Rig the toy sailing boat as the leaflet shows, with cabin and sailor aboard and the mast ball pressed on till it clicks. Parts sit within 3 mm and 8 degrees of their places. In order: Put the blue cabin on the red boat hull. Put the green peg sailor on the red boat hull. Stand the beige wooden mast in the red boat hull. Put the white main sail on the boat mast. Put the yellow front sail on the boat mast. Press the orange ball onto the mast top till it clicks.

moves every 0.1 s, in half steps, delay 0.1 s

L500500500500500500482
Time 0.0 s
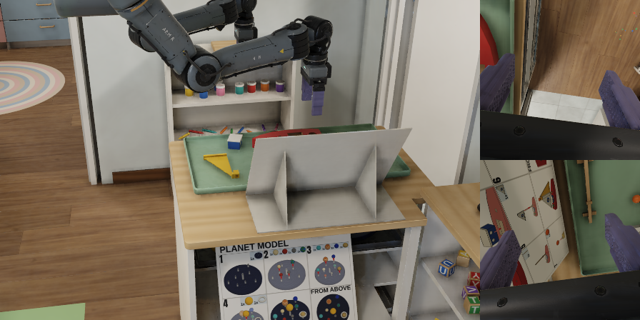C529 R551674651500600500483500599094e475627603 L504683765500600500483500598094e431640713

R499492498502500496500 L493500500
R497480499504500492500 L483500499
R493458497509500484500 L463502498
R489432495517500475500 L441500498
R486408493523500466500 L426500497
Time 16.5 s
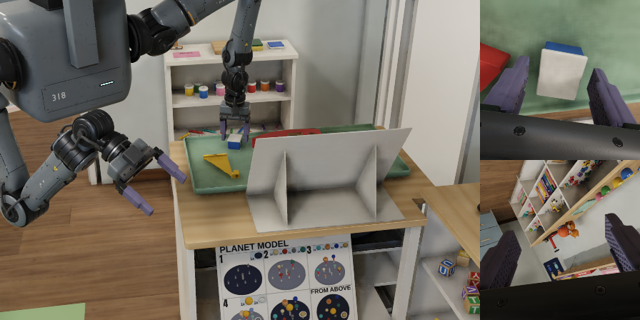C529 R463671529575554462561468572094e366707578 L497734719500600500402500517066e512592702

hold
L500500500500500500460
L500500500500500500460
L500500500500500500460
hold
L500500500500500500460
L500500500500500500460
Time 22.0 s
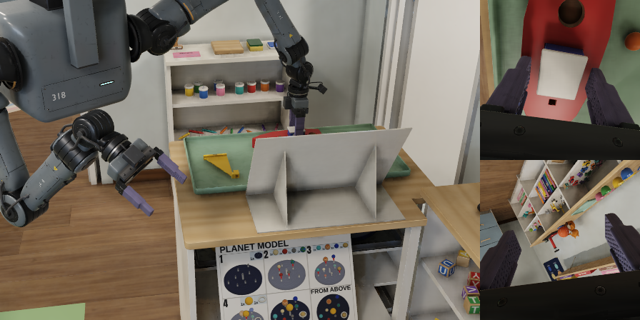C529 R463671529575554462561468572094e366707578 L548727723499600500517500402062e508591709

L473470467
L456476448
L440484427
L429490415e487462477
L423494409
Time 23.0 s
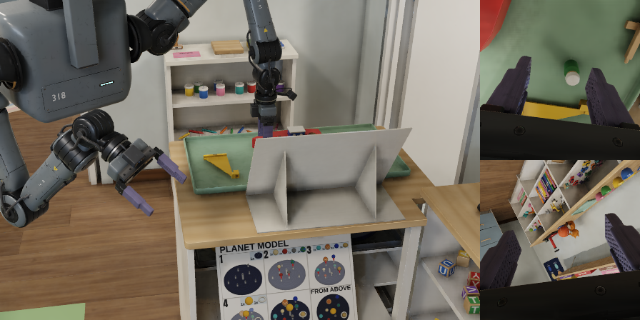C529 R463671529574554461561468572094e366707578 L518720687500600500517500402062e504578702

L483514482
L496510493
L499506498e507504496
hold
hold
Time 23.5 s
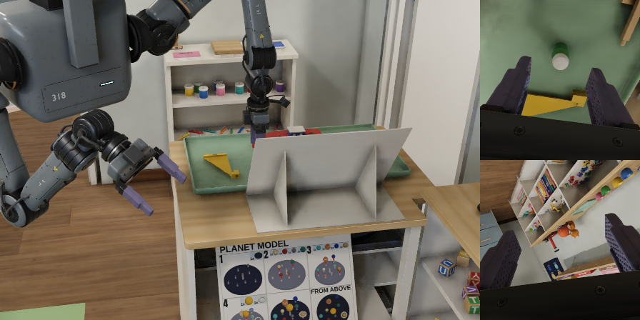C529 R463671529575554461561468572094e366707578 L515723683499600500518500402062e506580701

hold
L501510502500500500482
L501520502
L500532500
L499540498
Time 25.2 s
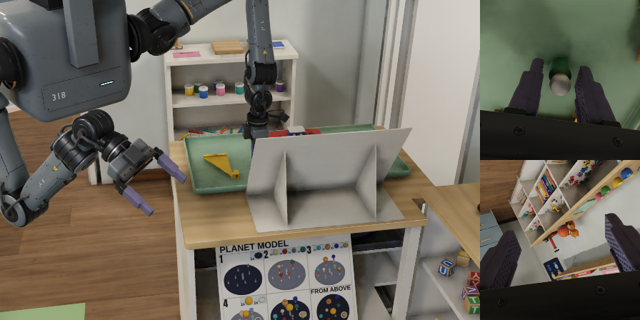C529 R463671529575554462561468572094e366707578 L515735683500600500517500402024e511593706

hold
hold
L500494500
L503486501
L514472507
L527464516
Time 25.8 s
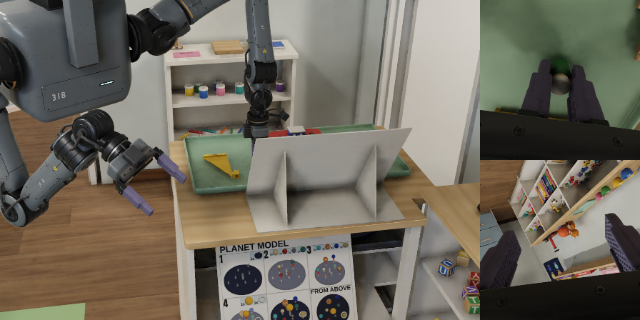C529 R463671529575554462561468572094e366707578 L515733683500600500517500402022e510591705

L551460526
L571458539
L586458546e488472486
L594460551
L596462551
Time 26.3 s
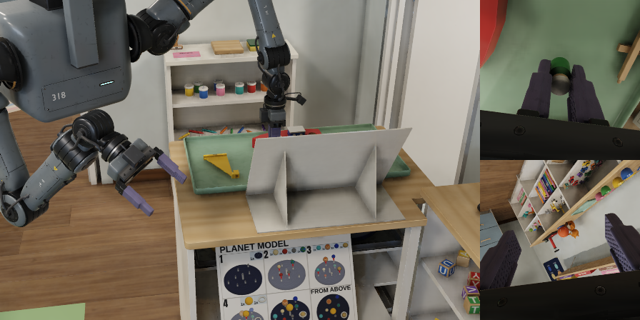C529 R463672529575554462561468572094e366707578 L533721693500600500517500402022e506581702

L598464553
L591470557
L581478561
L563498569
L543520575
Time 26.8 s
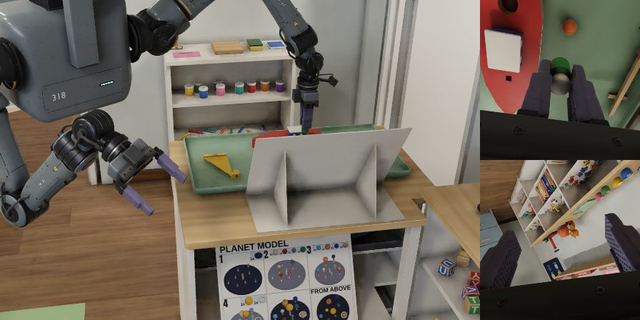C529 R463671529575554462561468572094e366707578 L558713709500600499517499402022e508585704

L523536574502500499500
L510540565
L504534545
L502524525
L501514509
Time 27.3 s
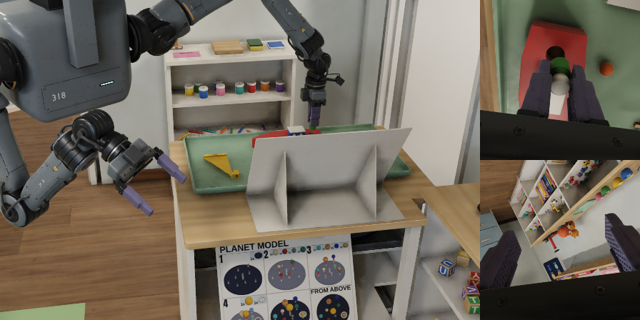C529 R463671529575554462561468572094e366707578 L562722725500600500517500402022e510596708

L501506502
hold
hold
L500504500
L501508497
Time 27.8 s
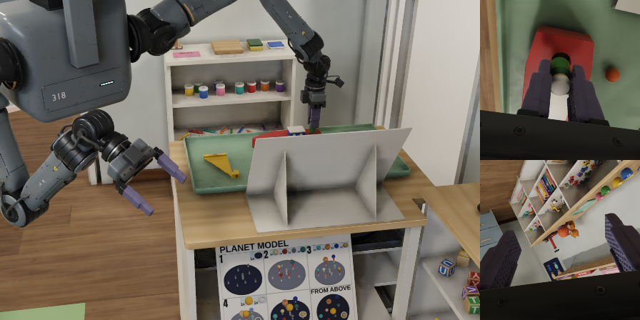C529 R463671529575554462561468572094e366707578 L563724726500600500517500402022e511597709

L501510497
L500512500
L500512500
L500510500
L502510499
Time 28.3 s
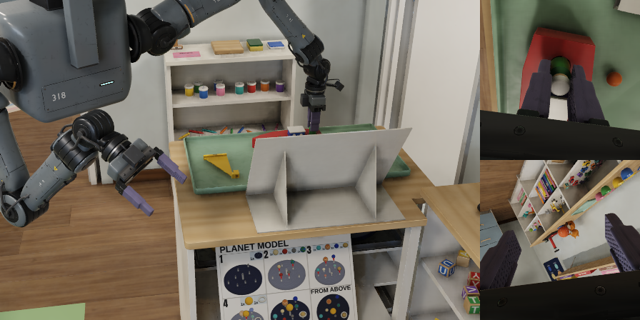C529 R463671529575554462561468572094e366707578 L563727726500600500517500402022e511599709

L500512500
L500514500
L500514500
L500512500
L500508500
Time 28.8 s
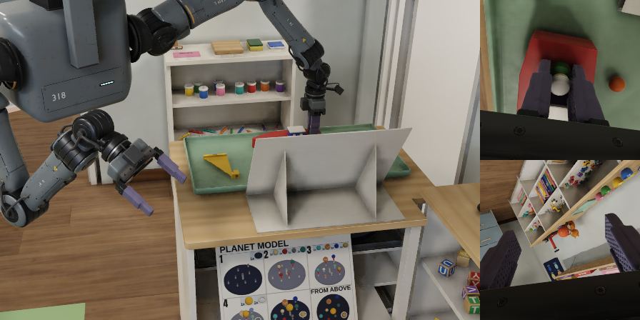C529 R463671529575554462561468572094e366707578 L563730725500600500517500402022e512602710

hold
hold
L500504500500500500520
hold
hold
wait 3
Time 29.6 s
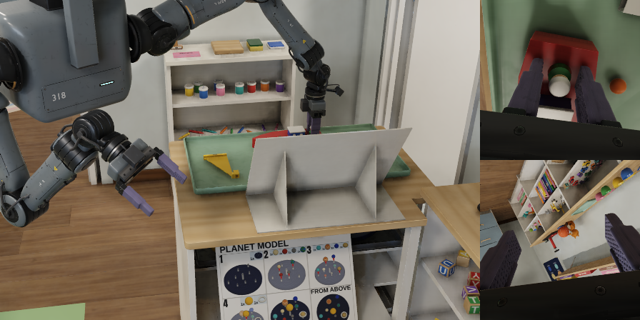C529 R463672529575554462561468572094e366707578 L563731725500600500517500402042e512603710

L500494500
L500488500
L501478497
L498466494501500497500e497466485
L498458479502500492500
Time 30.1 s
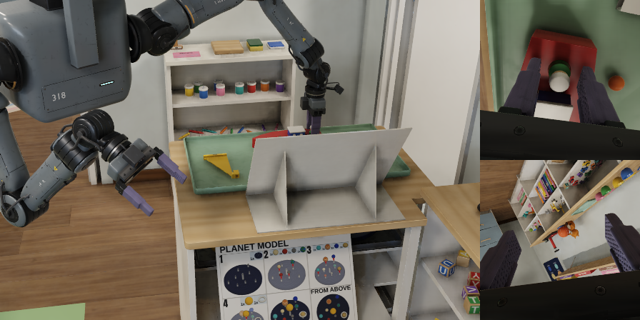C529 R463671529575554462561468572094e366707578 L563727725500600500517500402042e511598708

L496460457503500483500
L491470429504500473500
L487482405507500464500
L486492392508500458500
L484496386506500455500
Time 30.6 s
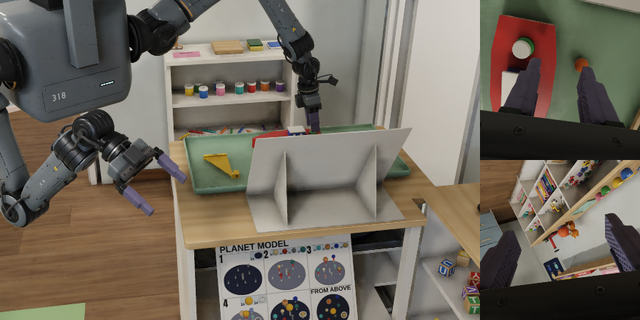C529 R463671529575554462561468572094e366707578 L561719707525597505517501402042e507584705

L484502386508500454500
L485510390508500454500
L487520398507500457500
L490528413506500462500
L492530438505500471500
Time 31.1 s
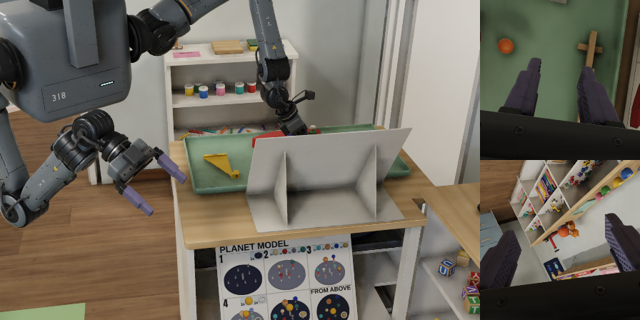C529 R463671529574554461561468572094e366707578 L556722677561578511517500402042e513602708

L495528463504500481500
L498522482
L501514494501500497500
hold
L500502500
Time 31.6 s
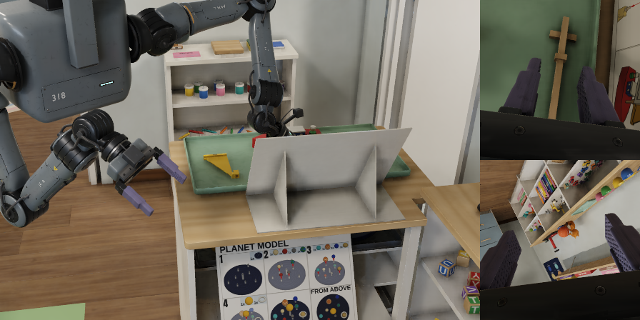C529 R463671529575554462561468572094e366707578 L555728670570570513518500402042e513617713

hold
hold
hold
L500510500500500500492
L500522500
L499534498
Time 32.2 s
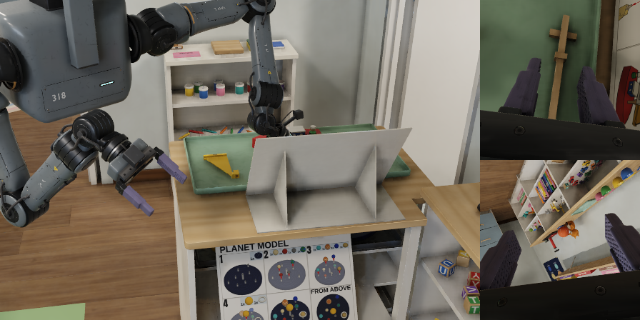C529 R463671529575554462561468572094e366707578 L555729670570570513517500402042e513618714

L499538498
L498528501
L500516500
L502506499
L500502500
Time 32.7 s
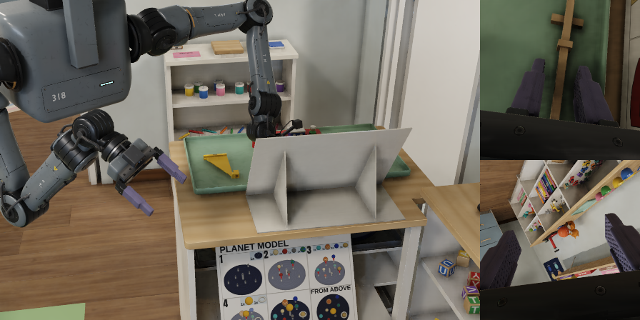C529 R463671529575554462561468572094e366707578 L555737670570570513518500402034e511627717

hold
hold
L500500500500500500466
hold
hold
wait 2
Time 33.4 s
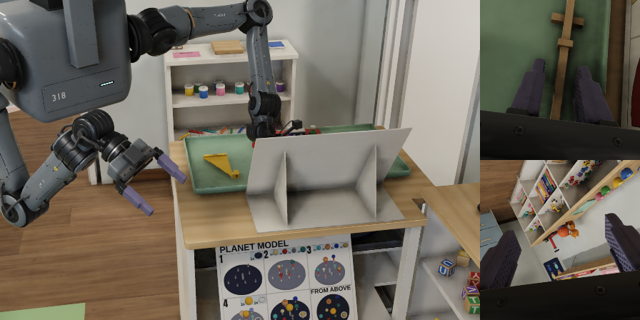C529 R463671529575554462561468572094e366707578 L555737670570570513518500402020e511627717

hold
hold
hold
L500498500
L500492500
L500486500502502499500
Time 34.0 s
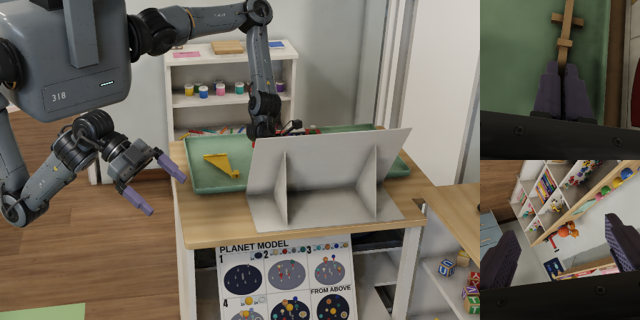C529 R463671529575554462561468572094e366707578 L555736670570570513518500402008e511626716

L496476505507504503500
L490466514513506508500
L483460525525510517500
L475460538537516523500e506462487
L469460547545520528500e507460481
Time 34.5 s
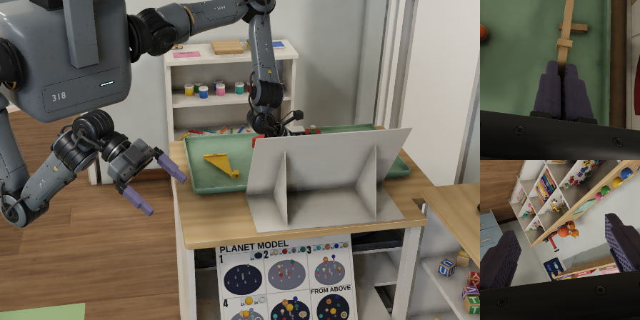C529 R463671529575554462561468572094e366707578 L551727675564574519507519402008e513615713

L465462552548524533500e506458479
L463464553547526538500
L463464553544526541500
L463462553542526542500
L462462552539526544500
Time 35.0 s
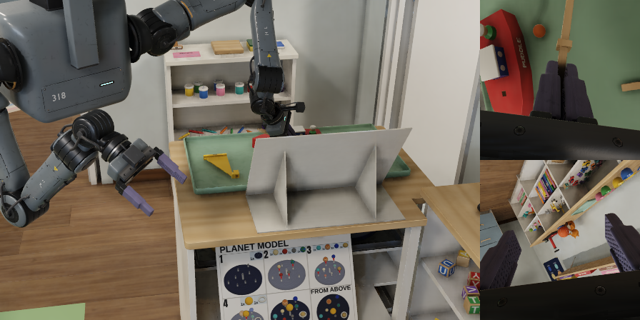C529 R463671529575554462561468572094e366707578 L541717689544581539471554421008e513601706

L462462552535528546500
L461462553535528549500
L461462550532528551500
L464464550527528552500
L474468551524526554500
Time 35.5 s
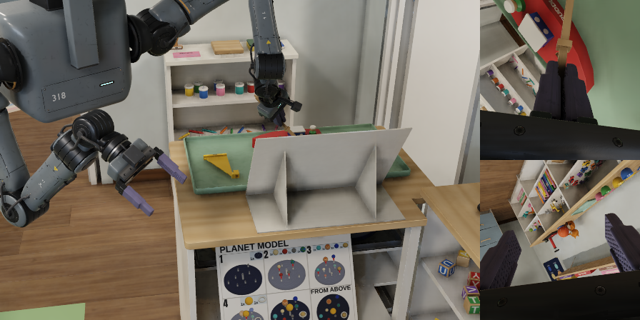C529 R463671529575554462561468572094e366707578 L531706703520581556429551452008e510587701

L488476554522526555500
L506484556518526556500
L518492556515524555500
L522498548510520548500
L520504537507516539500e523514466
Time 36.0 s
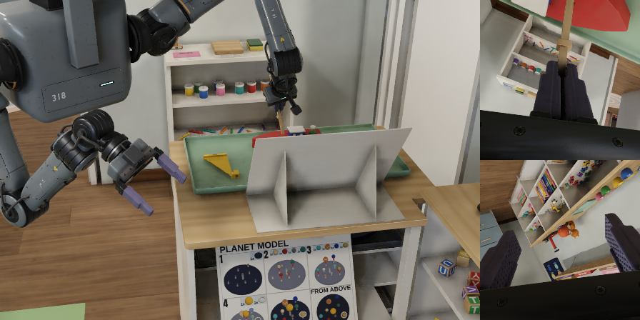C529 R463671529575554462561468572094e366707578 L532702717496575566405516475008e511586698

L512508526505512526500e519506461
L506508513502508513500e512504471
L503506505
L501504502501500502500
L502502499
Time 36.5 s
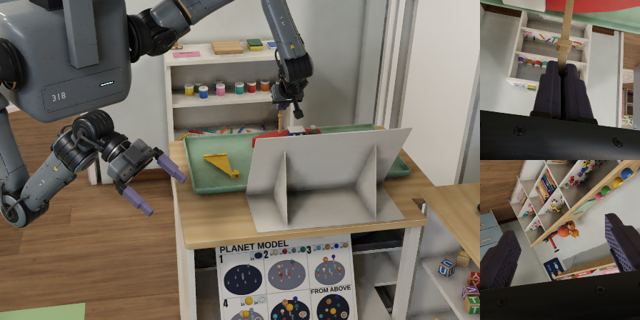C529 R463671529575554462561468572094e366707578 L535704721488572569402500483008e515589691

hold
hold
hold
L500504500
L500508500
L500510500
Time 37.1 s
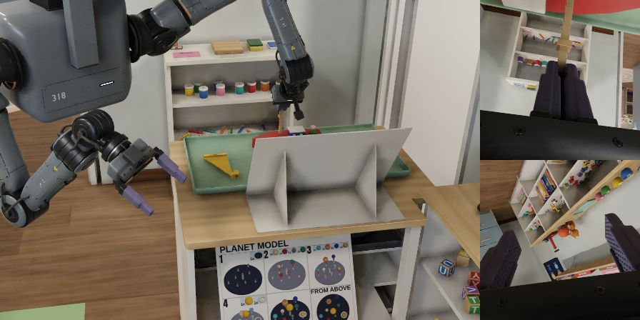C529 R463671529575554462561468572094e366707578 L535705721488571569402500483008e516590691

L500512500
L500512500
L500512500
L500514500
L498518501
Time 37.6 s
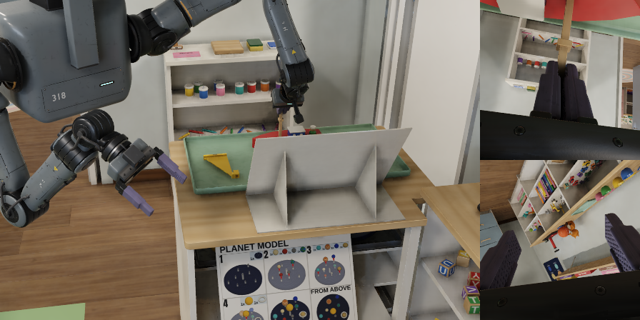C529 R463671529575554462561468572094e366707578 L535708721488571569402500483008e517592691

L498518501
L500518500
L500520500
L500518500
L500514500
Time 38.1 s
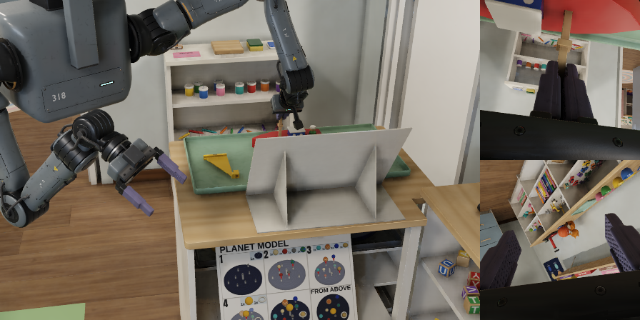C529 R463671529575554462561468572094e366707578 L535714721488571569402500483008e519597691

L500508500
L500504500
hold
hold
L500502500500500500521
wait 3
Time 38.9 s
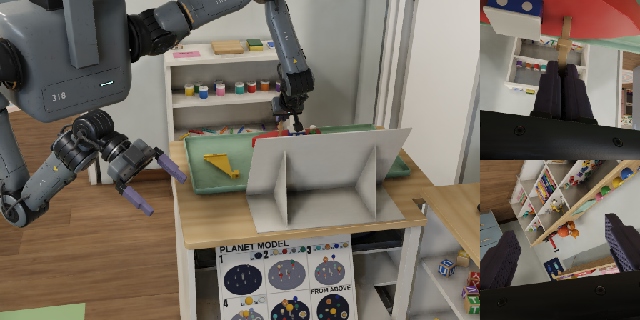C529 R463671529575554462561468572094e366707578 L535714721487571569402499482008e519598691

hold
hold
L501496497
L502492492
L501484483
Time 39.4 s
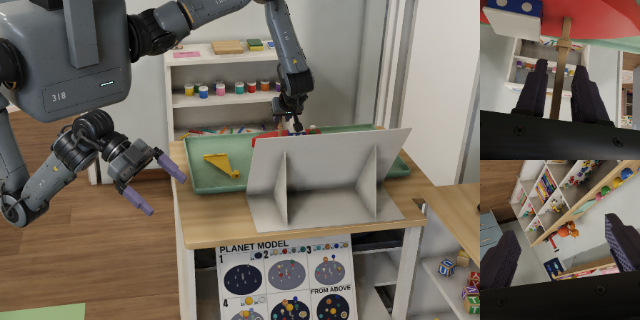C529 R463671529575554462561468572094e366707578 L535714721487571569402500483029e519598691

L498474472
L490462459
L478452442e490452466
L470448436500500500500e487444451
L468452437e485452459
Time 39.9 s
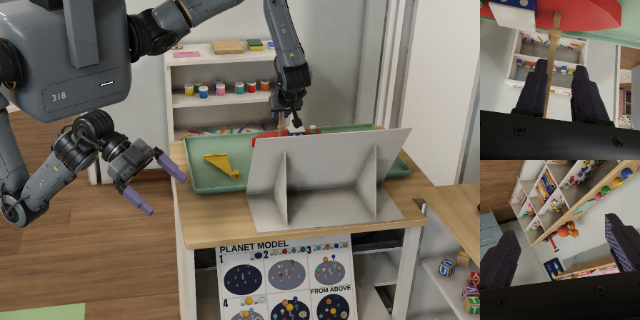C529 R463671529575554462561468572094e366707578 L532704710488572569401500483029e516587684

L471462449
L479474468
L487486484
hold
hold
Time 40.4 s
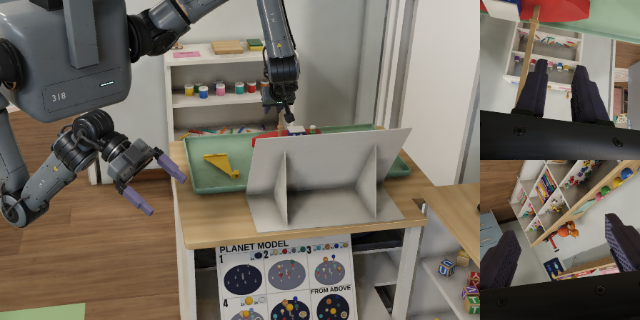C529 R463671529575554462561468572094e366707578 L526697700488572569401500483029e514582680

hold
L502500499
L506500501499500498500
L511500502496498498500
L519500504493496497500
L529500507492494496500e495502529
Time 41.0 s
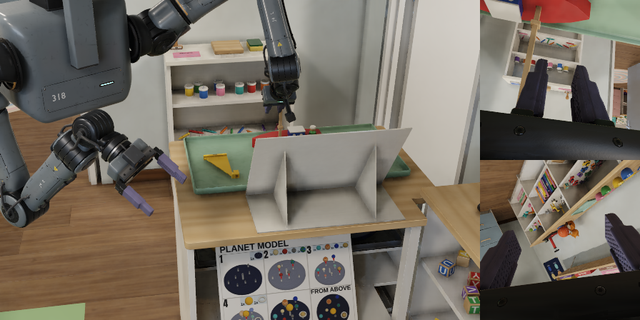C529 R463671529575554462561468572094e366707578 L528697700488573567402501482029e514582682

L535500510489494495500e494506542
L540500514488494493500e490506547
L544502516486492493500e488510551
L548502521484490491500e488514554
L551504526483490492500e487518559
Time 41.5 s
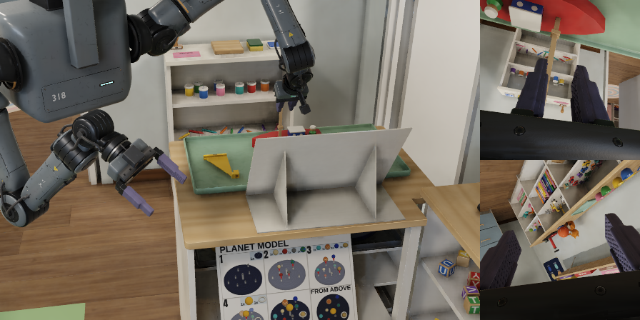C529 R463671529575554462561468572094e366707578 L538697704488581557403504474029e511584695

L552508528482492491500e487526559
L552512531480492492500e485532560
L550516532480492492500e487540559
L548522533481492493500e489548555
L547530531479494494500e492554549
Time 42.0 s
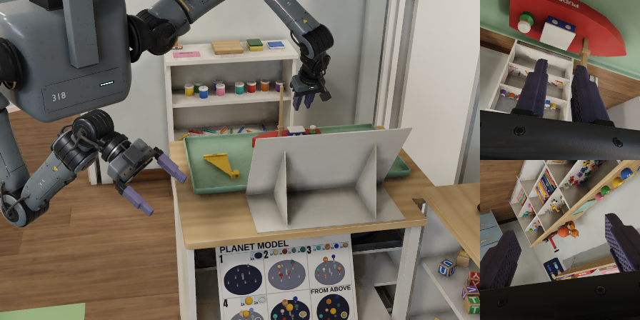C529 R463671529575554462561468573094e366707578 L553700712490591541406505465029e508594712

L542536527479496494500e491558544
L539540522481498496500e496562534
L539544515481498496500e499562524
L536546507482500498500e504562514
L535548498483504497500e507566507
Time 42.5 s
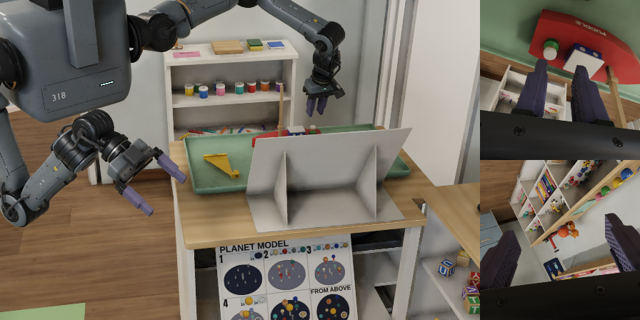C529 R463671529575554462561468572094e366707578 L564711718492597522408501461029e507611720

L534550490486506497500e508564502
L534546482486508497500e514556488
L535540477486508497500e516550480
L534534472489510498500
L534530468491510497500
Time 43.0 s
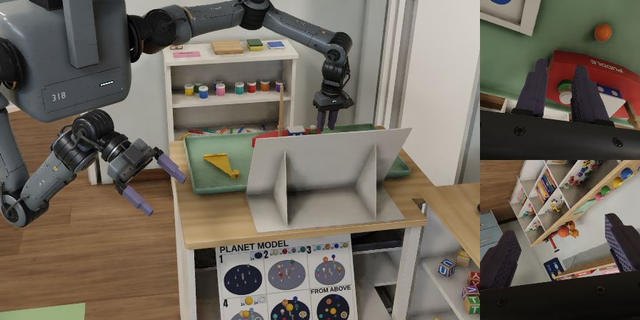C529 R463671529575554462561468572094e366707578 L573723714494599508405497468029e511627716

L533524466492510496500
L533518466493510497500e517524467
L531512467495510496500
L533506466495510496500
L526504471495508496500
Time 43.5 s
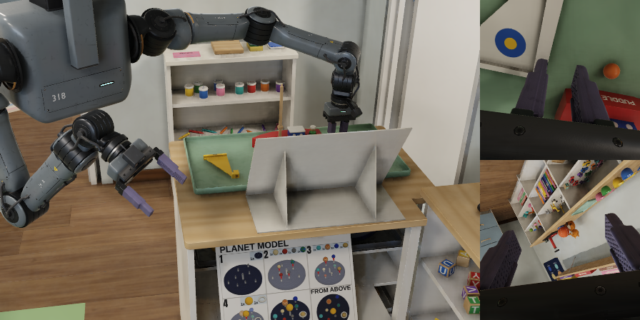C529 R463672529574555462561468572094e366707578 L582729705498600502403498477029e516635708

L519502478498508497500
L515500483499506498500
L511500488499504498500
L507500493
hold
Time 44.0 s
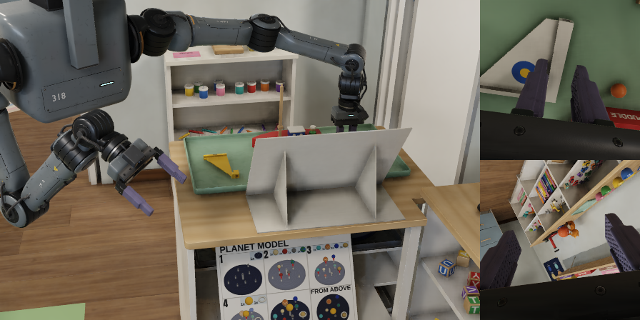C529 R463671529575554461561468572094e366707578 L587729700500600500402500483029e518637704

hold
hold
hold
L500508500500500500507
L500518500
L500528500
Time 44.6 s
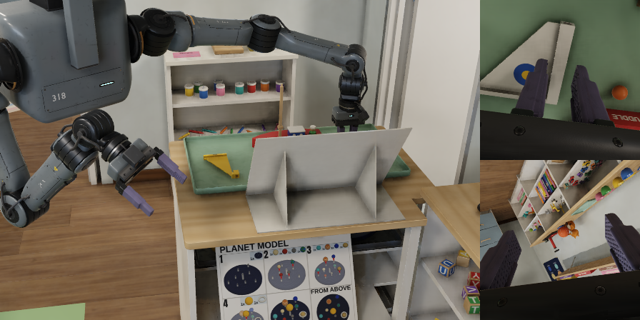C529 R463671529575554462561468572094e366707578 L587730699500600500402500483029e518638703

L500534500
L500528500
L500516500
hold
hold
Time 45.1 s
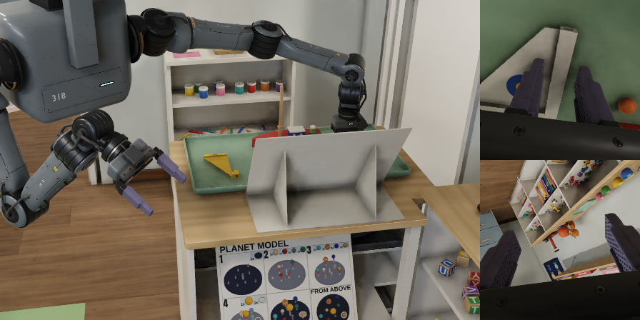C529 R463671529575554462561468572094e366707578 L587737699500600500402500483036e518641700

hold
L500500500499500498464
hold
hold
hold
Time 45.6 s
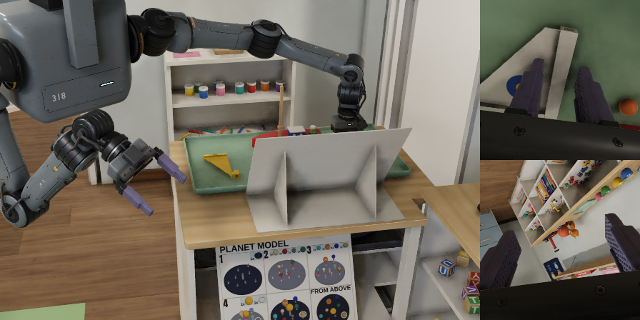C529 R463671529575554462561468572094e366707578 L587737700501600500402500483036e518640701

hold
hold
hold
hold
L500496500
L500490500
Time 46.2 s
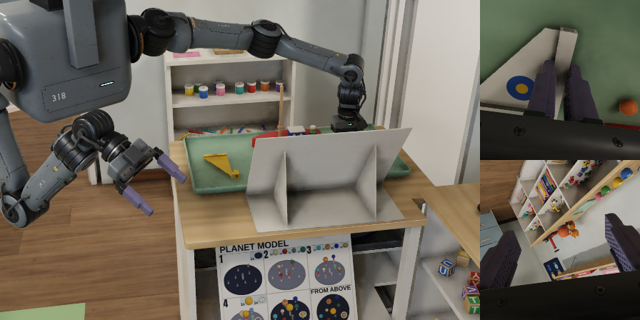C529 R463671529575554462561468572094e366707578 L587737699501600500401500483015e518640702

L498476504497500499500
L493460507490500499500
L485444517479500497500
L478430524468500495500
L471418532460500493500
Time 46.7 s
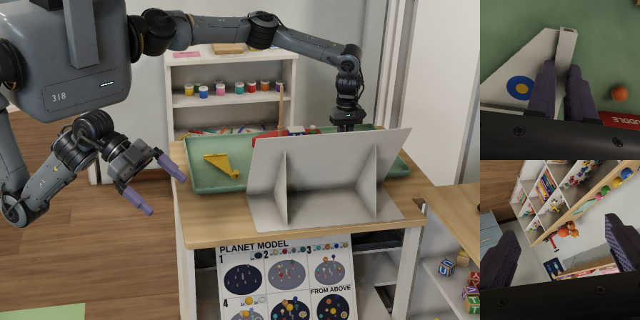C529 R463671529575554462561468573094e367707578 L585726702503599489402501483015e512629715

L466412535451500492500e433414583
L461410535448502491500
L459412537447502492500
L459412539447500492500
L459408539447500492500
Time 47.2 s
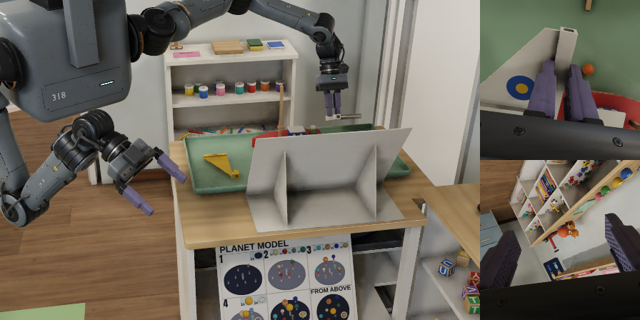C529 R463671529575554462561468572094e366707578 L575702711509584447401500483015e493613734

L452412537447500492500
L445418529447500492500
L433424523448502491500
L422430513448502491500
L415434509447500492500
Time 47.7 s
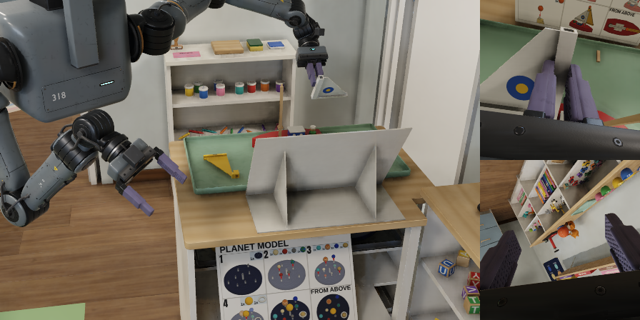C529 R463671529575554462561468572094e366707578 L559679719515548414401500483015e473615746

L412436508447500492500
L416442508451502492500
L428454507458502492500e434542513
L448470505470500494500e454534507
L471484503481500496500
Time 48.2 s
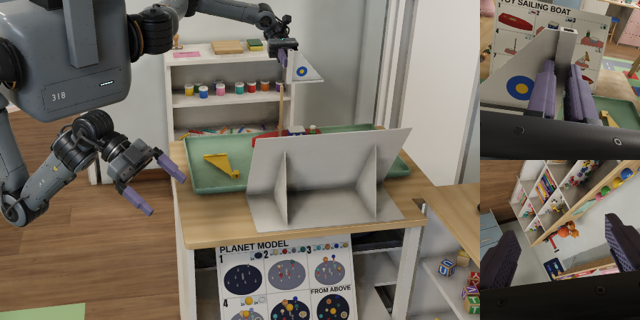C529 R463672529575555462561468572094e366707578 L537664722517507402401500483015e452626751

L487496502
L496502501497502499500
hold
hold
hold
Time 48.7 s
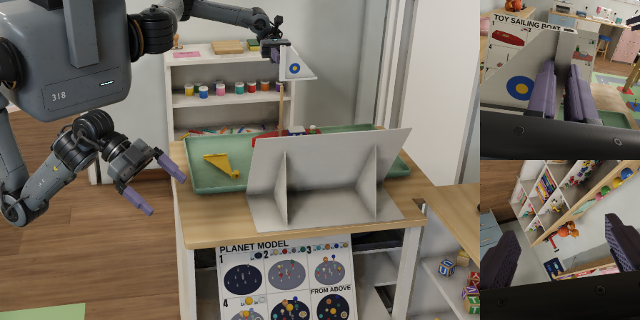C529 R463671529575554462561468572094e366707578 L535664722516500401401500484015e451627752

L500504500
L500508500
L500512500
L500518500
L500522500
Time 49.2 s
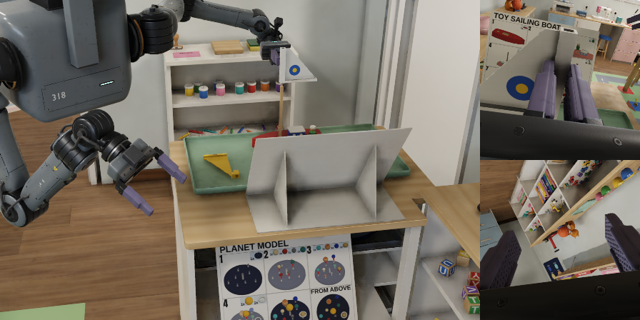C529 R463671529575554462561468572094e366707578 L534666722516500401401500484015e451628751

L500524500
L500528500
L500534500
L500542500
L500550500
